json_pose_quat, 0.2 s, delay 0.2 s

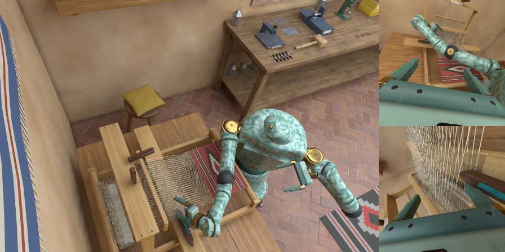R 686 -356 246, -30 -82 -49, 37 37 -85, 110. L 414 69 408, 42 -83 -38, -88 -47 4, 110. Camera 1123 -295 1537, -58 -11 -81, -34 93 11
{"right": {"position": [0.686, -0.356, 0.246], "rotation": [0.033, -0.244, -0.827, 0.505], "gripper": 0.110}, "left": {"position": [0.414, 0.069, 0.408], "rotation": [0.302, 0.716, -0.419, 0.469], "gripper": 0.110}}

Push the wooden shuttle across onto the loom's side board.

{"right": {"position": [0.685, -0.356, 0.236], "rotation": [0.034, -0.243, -0.824, 0.511]}, "left": {"position": [0.414, 0.070, 0.408]}}
